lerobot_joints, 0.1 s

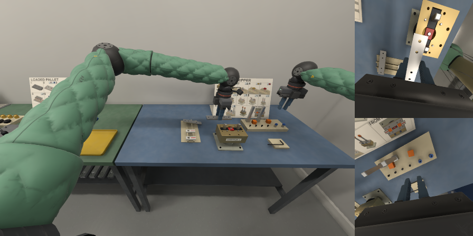R joints 97 53 -91 82 -87 94 -151, 888 -456 181, 0 0 -100, -1 -100 0, 18. L joints 107 20 -103 101 104 -80 1, 723 -84 173, 0 0 -100, -98 -22 0, 29. Torso joints 620. Base. Camera 151 16 545, 79 19 -58, 23 -97 -1
{"right_j1.pos": 96.6, "right_j2.pos": 53.4, "right_j3.pos": -91.3, "right_j4.pos": 81.6, "right_j5.pos": -87.3, "right_j6.pos": 94.4, "right_j7.pos": -151.3, "right_grip.pos": 16, "left_j1.pos": 107.1, "left_j2.pos": 20.1, "left_j3.pos": -103.1, "left_j4.pos": 101.0, "left_j5.pos": 104.0, "left_j6.pos": -80.1, "left_j7.pos": 0.6, "left_grip.pos": 27, "t1.pos": 619.6, "forward.pos": 0.0, "left.pos": 0.0, "turn_left.pos": 0.0}

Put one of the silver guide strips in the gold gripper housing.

{"right_j1.pos": 96.6, "right_j2.pos": 53.4, "right_j3.pos": -91.3, "right_j4.pos": 81.6, "right_j5.pos": -87.3, "right_j6.pos": 94.3, "right_j7.pos": -151.3, "right_grip.pos": 16, "left_j1.pos": 107.1, "left_j2.pos": 15.9, "left_j3.pos": -101.9, "left_j4.pos": 100.1, "left_j5.pos": 104.4, "left_j6.pos": -80.3, "left_j7.pos": 3.5, "left_grip.pos": 0, "t1.pos": 619.9, "forward.pos": 0.0, "left.pos": 0.0, "turn_left.pos": 0.0}
